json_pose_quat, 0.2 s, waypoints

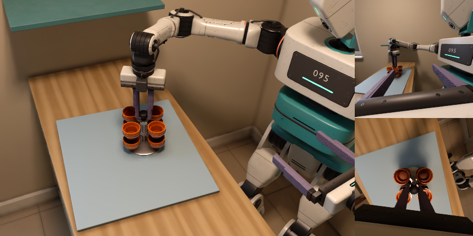R 499 -371 134, 0 0 -100, -67 74 0, 28. L 402 104 283, -25 -97 -7, -96 24 14, 128. Camera 1064 322 901, -54 -52 -66, -72 69 5
{"right": {"position": [0.499, -0.371, 0.134], "rotation": [0.001, 0.359, -0.933, 0.002], "gripper": 0.028}, "left": {"position": [0.402, 0.104, 0.283], "rotation": [0.566, 0.488, -0.545, 0.380], "gripper": 0.128}}

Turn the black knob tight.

{"right": {"position": [0.500, -0.370, 0.135], "rotation": [0.001, 0.363, -0.932, 0.002], "gripper": 0.043}, "left": {"position": [0.402, 0.105, 0.283], "rotation": [0.566, 0.488, -0.545, 0.381]}}
